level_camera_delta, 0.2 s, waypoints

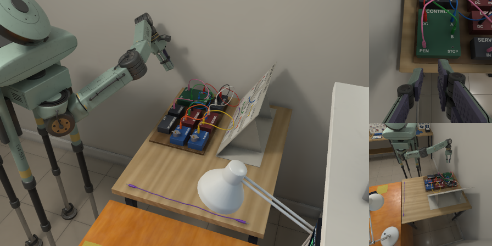R -76 880 1604, 49 85 -19, -35 -1 -94, 21. Base. Camera 1059, 0 61 79, 100 0 0

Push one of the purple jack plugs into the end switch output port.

R466467471508500521500 B500500500
